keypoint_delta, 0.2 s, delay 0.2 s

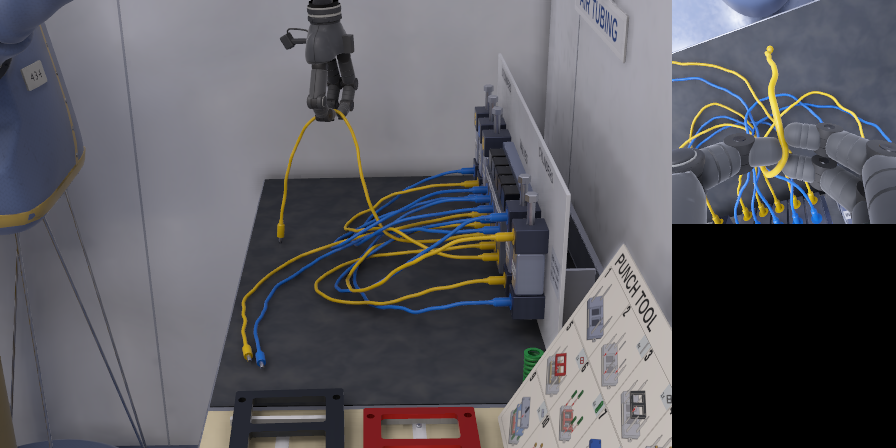R -24 570 1784, 4 100 -1, 38 -1 92, 0, tips 0 -12 158, 15 9 160, -15 9 161. Base. Camera 821, -1 40 92, 100 3 0

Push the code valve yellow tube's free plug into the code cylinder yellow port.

R503491520501500500501500500t500505498i500495498m500495498 B500500500
